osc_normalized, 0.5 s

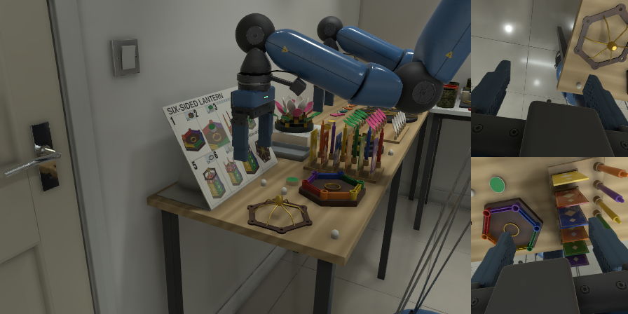R 499 -76 231, 0 0 -100, 1 -100 0, 94. L 482 418 234, 0 0 -100, 0 -100 0, 94. Base. Camera 126 1092 489, 48 -81 -34, -86 -51 0

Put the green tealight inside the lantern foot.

[0.091, 0.308, -0.421, -0.004, -0.123, 0.150, -0.23, 0.000, 0.000, 0.000, 0.000, 0.000, 0.000, -1.00, -0.001, 0.003, 0.000]
